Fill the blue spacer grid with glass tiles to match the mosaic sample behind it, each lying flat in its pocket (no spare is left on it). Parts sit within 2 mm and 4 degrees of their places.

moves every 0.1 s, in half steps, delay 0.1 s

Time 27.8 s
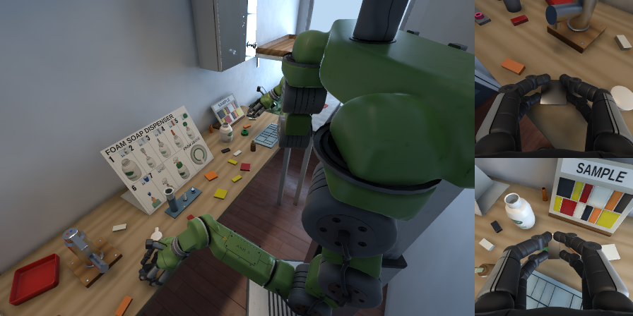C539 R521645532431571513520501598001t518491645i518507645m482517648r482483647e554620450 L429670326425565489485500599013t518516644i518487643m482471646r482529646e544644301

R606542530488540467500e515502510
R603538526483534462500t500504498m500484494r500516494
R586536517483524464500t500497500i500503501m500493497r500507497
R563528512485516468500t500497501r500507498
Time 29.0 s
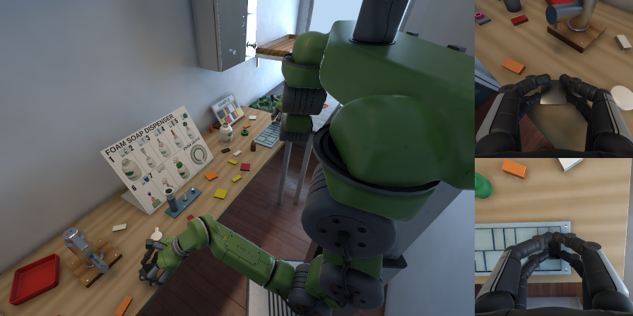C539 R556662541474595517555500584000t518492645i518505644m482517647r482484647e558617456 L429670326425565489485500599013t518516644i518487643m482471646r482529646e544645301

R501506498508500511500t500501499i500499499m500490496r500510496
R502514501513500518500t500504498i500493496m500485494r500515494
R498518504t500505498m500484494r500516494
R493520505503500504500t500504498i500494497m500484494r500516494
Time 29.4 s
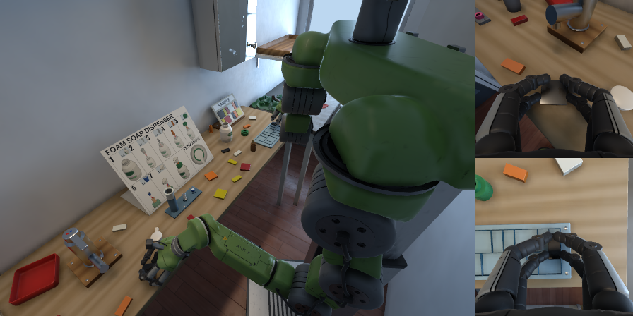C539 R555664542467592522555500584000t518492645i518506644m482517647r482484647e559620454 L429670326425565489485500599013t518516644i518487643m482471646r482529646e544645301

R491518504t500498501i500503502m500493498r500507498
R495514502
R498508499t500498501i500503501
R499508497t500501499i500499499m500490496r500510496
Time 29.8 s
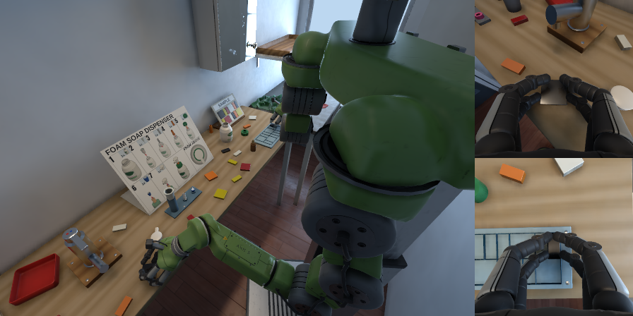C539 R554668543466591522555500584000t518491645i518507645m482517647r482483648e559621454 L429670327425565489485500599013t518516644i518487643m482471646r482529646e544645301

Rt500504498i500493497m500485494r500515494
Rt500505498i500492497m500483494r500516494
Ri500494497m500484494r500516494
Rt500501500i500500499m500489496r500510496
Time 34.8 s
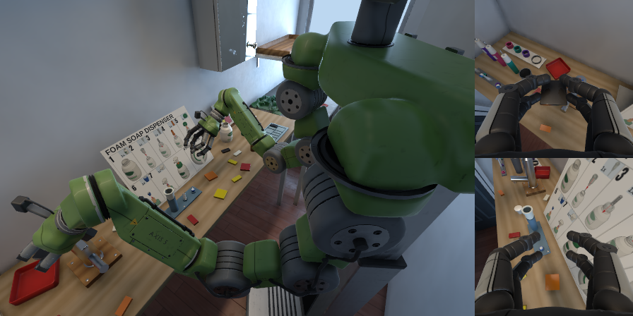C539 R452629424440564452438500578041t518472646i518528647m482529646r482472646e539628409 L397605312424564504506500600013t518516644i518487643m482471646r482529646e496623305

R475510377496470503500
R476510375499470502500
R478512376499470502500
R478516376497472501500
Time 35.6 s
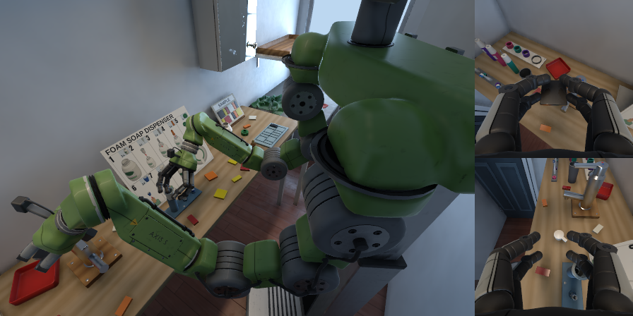C539 R442636369465564431411500546041t518472646i518528647m482529646r482472646e533630403 L397605311424564504506500600013t518516644i518487643m482471646r482529646e496623305

R474532379499480502500
R474536381497482501500
R470540383497484501500
R465546388497488501500
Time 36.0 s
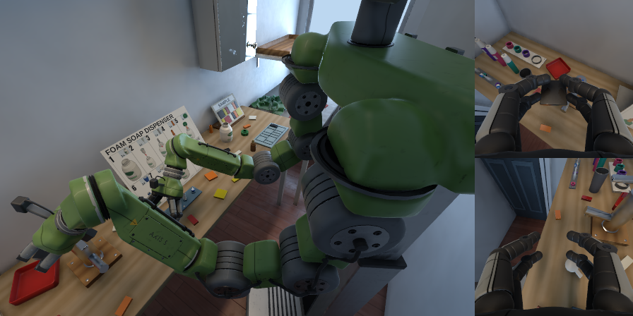C539 R436643343476563426405500531041t518472646i518528647m482529646r482472646e525631399 L397606311424564504506500600013t518516644i518487643m482471646r482529646e496623305

R461552392496490503500
R455558398494494504500
R452562406494498504500
R453558424494502504500
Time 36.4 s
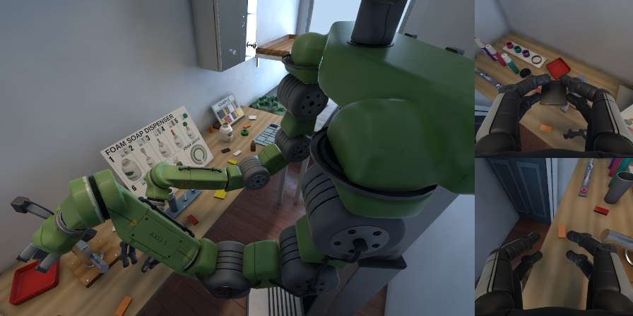C539 R427654320481561423403501524041t518472646i518528647m482529646r482472646e514630391 L397606311424564504506500600013t518516644i518487643m482471646r482529646e496623305

R459550443494504504500
R471540465
R481528479499504502500
R493514492499504502500
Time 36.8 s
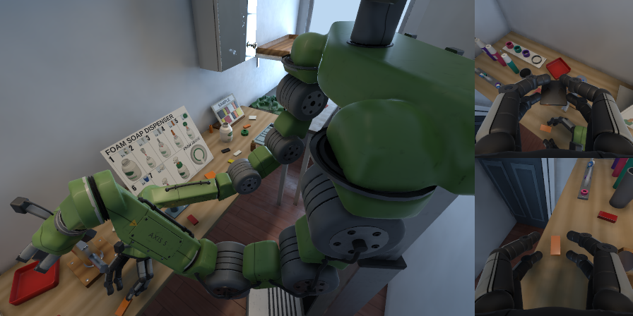C539 R419664308480558421403500525041t518472646i518528647m482529646r482472646e505628385 L397606311424564504506500600013t518516644i518487643m482471646r482529646e496623305

R500504500
hold
hold
hold
hold
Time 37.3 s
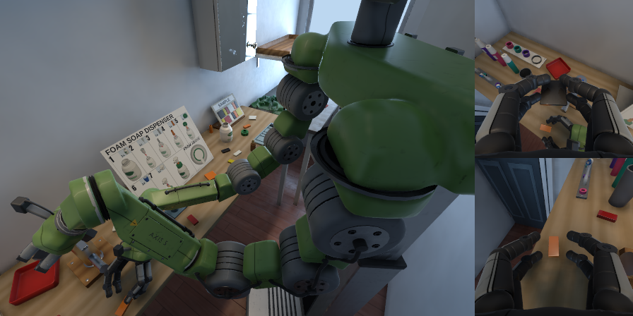C539 R419665308478558421404500527041t518472646i518528647m482529646r482472646e505628385 L397606311424564504506500600013t518516644i518487643m482471646r482529646e496623305

R503500504 L503498504
hold
hold
hold
R500514491500502500500t500505500i500494500m500495500r500505500
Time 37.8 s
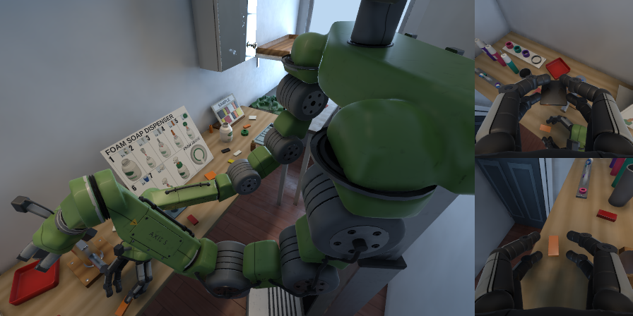C539 R419666308478558421404500527041t518472646i518528647m482529646r482472646e505628385 L397605312424564504506500600013t518516644i518487643m482471646r482529646e496623305

R499528484500504500500t500511500i500489500m500489500r500511500 L502498501
R502526487t500511500i500488500m500489500r500511500
R504514497i500493500r500507500
R502502501t500503499i500494498m500495498r500505498
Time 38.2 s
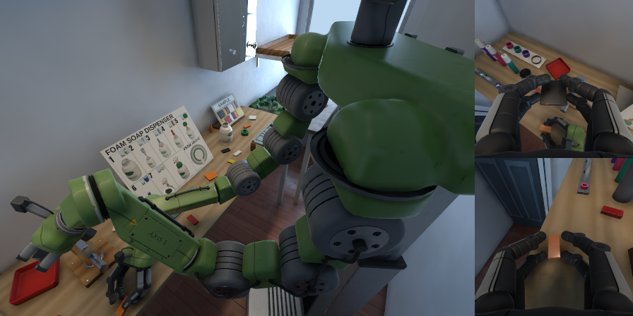C539 R418670305477558422404500528020t518482646i518518647m482519646r482481646e505629384 L397605311424564504506500600013t518516644i518487643m482471646r482529646e496623305

Rt500506498i500490497m500490497r500510497
Rt500508497i500488495m500487495r500513495
hold
Ri500495498m500488496
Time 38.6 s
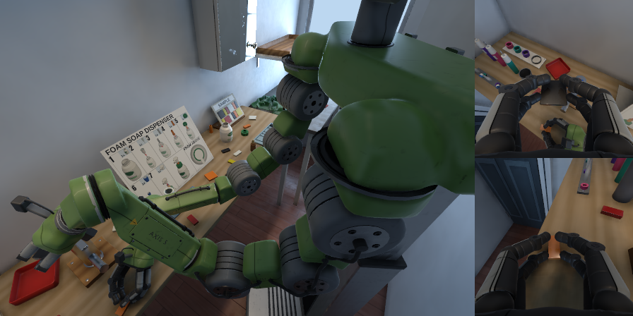C539 R418670305477558422404500528002t518489644i518508643m482517646r482484646e505629384 L397605312424564504506500600013t518516644i518487643m482471646r482529646e496623305

hold
hold
R504482502 L504496502
R504460505 L504494502
R506430505 L504490502
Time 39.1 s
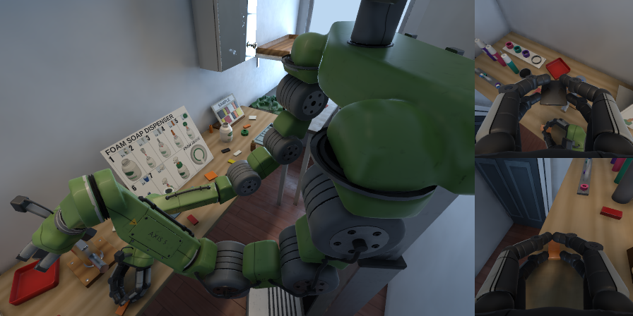C539 R419668306477558422404500528000t518491643i518505642m482517646r482484646e505629384 L397605312424564504506500600013t518516644i518487643m482471646r482529646e495623305

R512414511500502500500 L504488502
R524402532500506500500 L506486501
R535402559500510500500 L506486501
R541420586501514498500 L509486500
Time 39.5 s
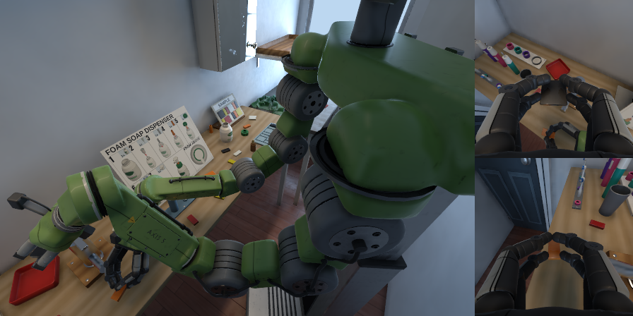C539 R422649311474558423405500532000t518491643i518505642m482517646r482484646e508628386 L397603311424564505506500600013t518516644i518487643m482471646r482529646e495622305

R542444607503516499500 L511488501
R538464618503518499500 L509496500
R535474624501520498500 L504508500
R533484625502520496500 L503514499
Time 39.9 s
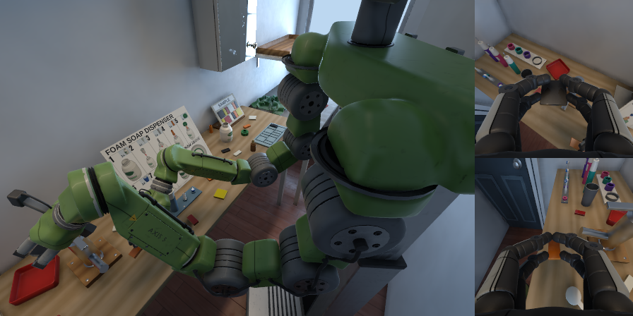C539 R430638334464559428410499544000t518491643i518505642m482517646r482484646e521629394 L399601311424564505506500600013t518516644i518487643m482471646r482529646e495621305

R530488626504518497500 L501514498
R527492626504518497500 L500514500
R526494628504520497500 L500514500
R525496627503520499500 L499514502
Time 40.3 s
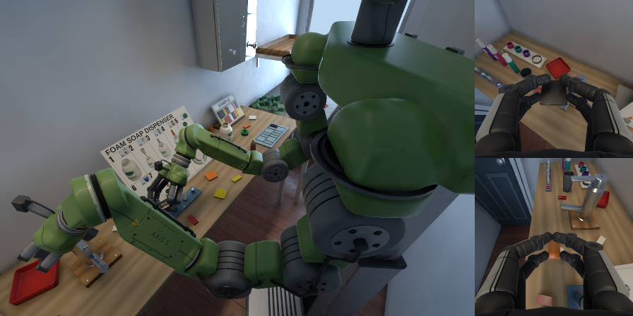C539 R436635362455561435418500557000t518491643i518505642m482517646r482484646e533630401 L398605311424565505506500600013t518516644i518487643m482471646r482529646e496623305

R522498628503518499500 L497512501
R516500630502518496500 L497512501
R515502629504520497500 L498514499
R512504630504520497500 L498514499
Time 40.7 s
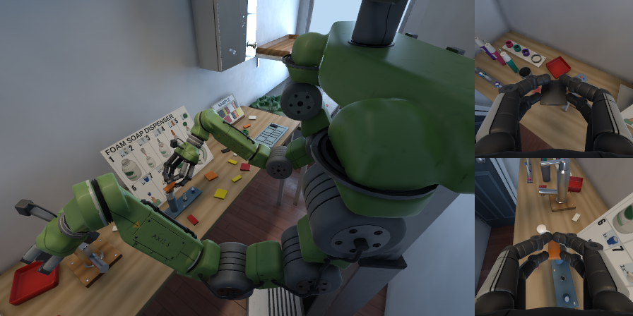C539 R440635390447562442427500568000t518491643i518505642m482517646r482484646e539629403 L397608311424564505506500600013t518516644i518487643m482471646r482529646e497624305

R507506627504518497500 L498514499
R501508611501516498500 L499512502
R495510588501512498500 L500508500
R490514558503508499500 L501504498
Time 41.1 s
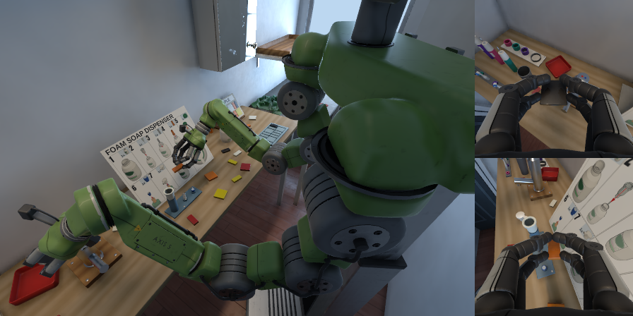C539 R441636415441564450436501576000t518491643i518505642m482517646r482484646e537627407 L397611311424565505506500600013t518516644i518487643m482471646r482529646e498626305

R491518531 L501504498
R495512513
hold
hold
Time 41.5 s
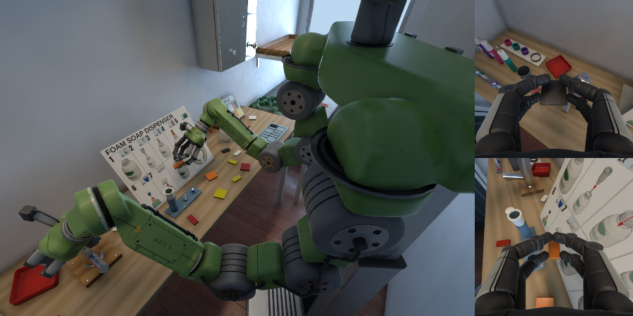C539 R439639422440564452437500578000t518491643i518505642m482517646r482484646e534627410 L396612311424564504506500600013t518516644i518487643m482471646r482529646e498626305

Re490534506
hold
hold
hold
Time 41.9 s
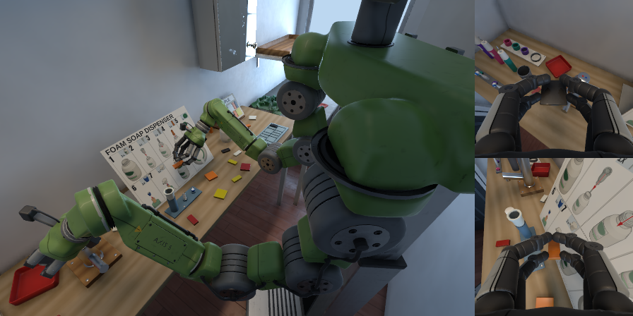C539 R439639422440564452437500578000t518491643i518505642m482517646r482484646e534630410 L396612311424564504506500600013t518516644i518487643m482471646r482529646e498626305

hold
hold
R504498497
Re496518503 L504498497
Re496516503
